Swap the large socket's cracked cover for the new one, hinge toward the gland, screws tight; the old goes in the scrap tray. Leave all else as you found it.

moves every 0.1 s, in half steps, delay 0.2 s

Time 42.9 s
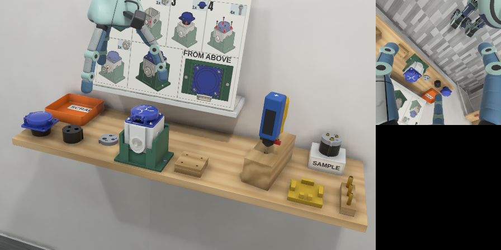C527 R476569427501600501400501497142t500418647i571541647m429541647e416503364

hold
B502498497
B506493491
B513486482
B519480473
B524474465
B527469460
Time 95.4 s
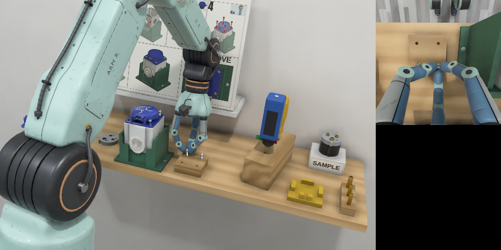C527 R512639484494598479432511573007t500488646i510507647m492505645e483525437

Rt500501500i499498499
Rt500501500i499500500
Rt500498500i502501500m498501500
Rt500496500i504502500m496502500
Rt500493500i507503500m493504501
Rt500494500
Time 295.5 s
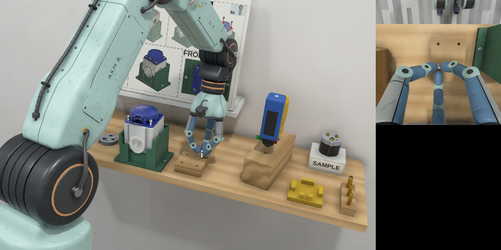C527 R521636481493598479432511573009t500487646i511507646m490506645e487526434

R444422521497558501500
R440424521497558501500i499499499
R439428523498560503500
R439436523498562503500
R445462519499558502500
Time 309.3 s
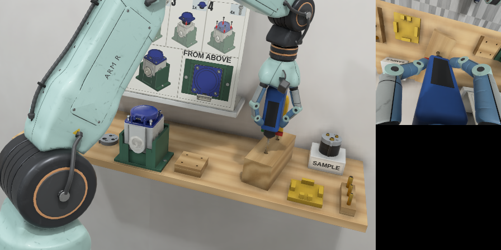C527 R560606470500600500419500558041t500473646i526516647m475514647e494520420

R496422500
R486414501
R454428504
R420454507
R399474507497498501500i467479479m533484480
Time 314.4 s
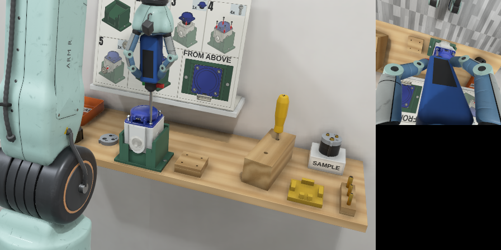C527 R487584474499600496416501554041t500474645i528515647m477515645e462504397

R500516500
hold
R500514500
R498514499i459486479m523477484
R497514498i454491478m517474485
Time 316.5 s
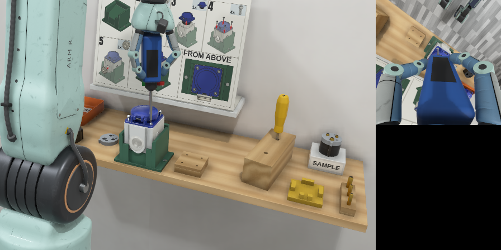C527 R488583475501600495402502521041t500474645i533511647m482518645e462504397

R486476529500516500500i462480479m528482481
R474484554499530502500
R465492570500540500500
R465496570500540500500
R472496553500530500500
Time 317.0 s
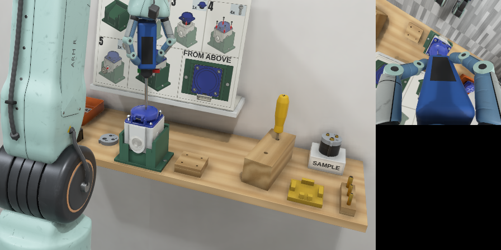C527 R484578483500600494406502535041t500474645i534510647m483518645e463505401

R482496536502522501500m527483481
R490498517502512501500
R497498505
hold
hold
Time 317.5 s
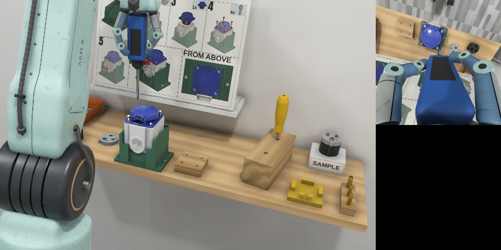C527 R478577493499600495416502554042t500474645i534510647m484519644e464508411

hold
R503510502495500501500t499525488i461481479m526483483
R507522504492500502500
R506528506
R502526501497498501500
R499520497
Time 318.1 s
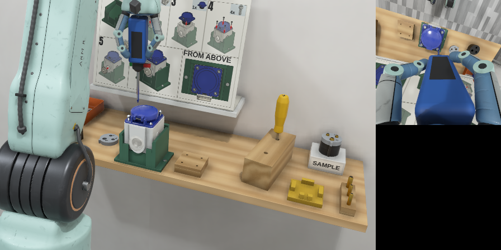C527 R479580494498600492416502554042t500474645i535509647m485519644e465509414

R499520497500500500500
R498520499m523482485
R499520502t500524489i456488479m519476486
hold
R499520502
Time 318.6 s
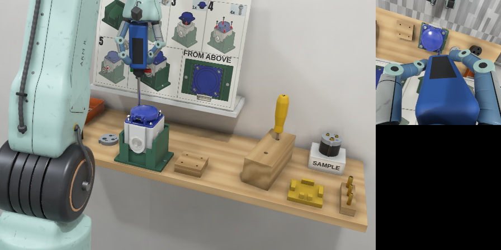C527 R479583493498600491416503554042t500475645i537508647m487520643e465509415

hold
hold
R499520502
R499520502
hold
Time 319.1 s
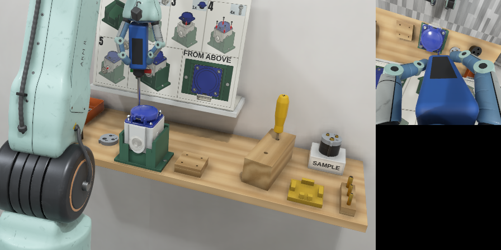C527 R479583494498600491416503554041t500474645i536509647m486519643e465509415

R500520500
hold
R501520503
hold
hold
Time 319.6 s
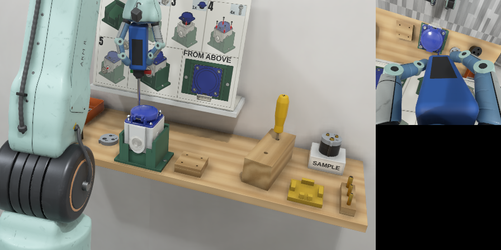C527 R479584493498600491416503554041t500474645i536510647m485519643e465509415

R500520500
hold
hold
R499518502
R499518502
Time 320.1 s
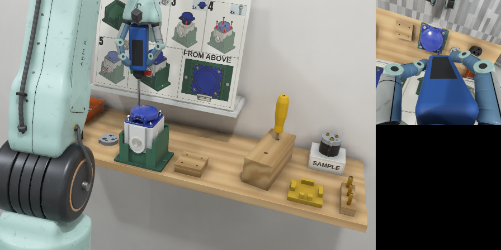C527 R479584494497600491416503554041t500474645i535510647m485519643e465509415

R499518502
hold
R500518500
R500518500
hold
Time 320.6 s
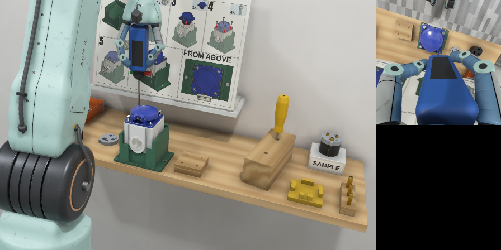C527 R479585494497600491416503554041t500474645i535510647m485519643e465510415

R501518503
hold
R498516499
hold
hold
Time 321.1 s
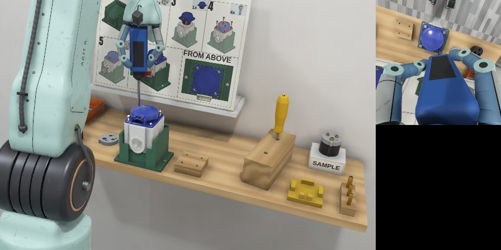C527 R479585494498600491415503553042t500475645i538507647m488521643e465510415

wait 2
R500508500499498502500
R499498502499492502500
R499498502500490500500
R499498502500490500500i455487479m519477485
R499498502499488502500
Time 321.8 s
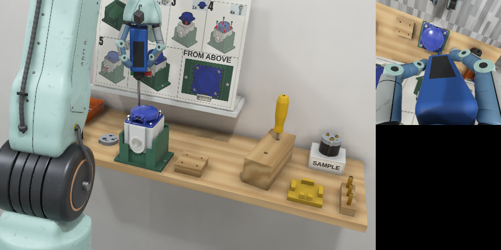C527 R479585494498600491412503548042t500474645i537508647m487520644e465510415

R500496500499486502500i457486479m522479483
R500494500500484500500
R498492499500486500500t500525488i460483479m525480482
R498490499500490500500
R500486500500492500500i461482479m526482482
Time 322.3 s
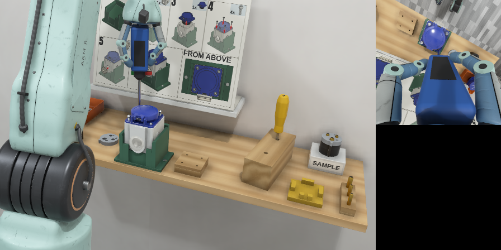C527 R479584494499600491407503536041t500474645i534511647m484518644e465510416

R499476497
R497468489500502500500
R489474459500520500500i461481479m526482482
R481486432500534500500
R481492432500534500500
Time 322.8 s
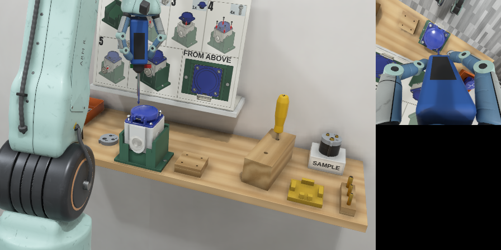C527 R478579492500600491406503534042t500474645i535510647m484519644e465509414

R487494451498524499500
R494498478497514501500i461481479m525483482
R499500495
hold
Rt499525488m524483484
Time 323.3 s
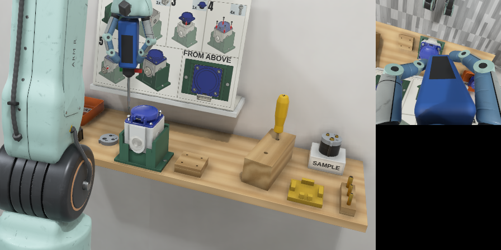C527 R475578480497600491416503554042t500474645i536508647m486519644e462504401

hold
R500508504499498497500
R499520506498498496500
R500526504
R499524502
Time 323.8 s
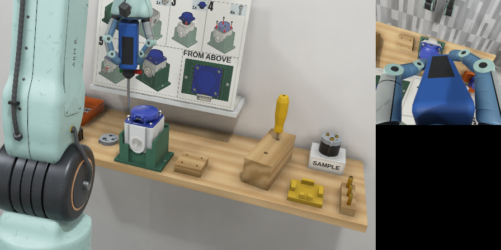C527 R475579480499600490416504553042t500474645i537507647m487520643e462505401

R498520499
R499520497
R500520500t499524488i458484479m521483485
Ri453490479m516476486
R499520502
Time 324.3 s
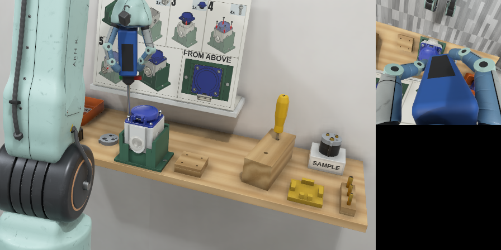C527 R475583480499599490416505553042t500475645i539505646m490521642e463505403

hold
hold
hold
R500520500
hold
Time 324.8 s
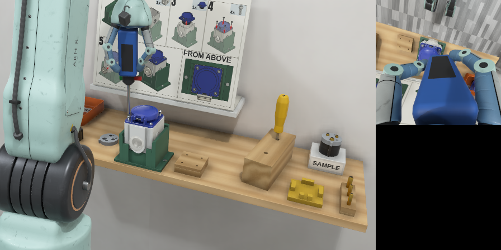C527 R475584480499599489416505553042t500475645i537508646m487519642e463505403

hold
R499520502
hold
hold
hold
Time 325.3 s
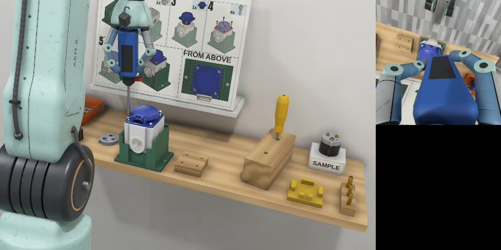C527 R475584480499599489416505553041t500475645i537508646m487519642e463505403

R502520501
hold
hold
hold
R499518502
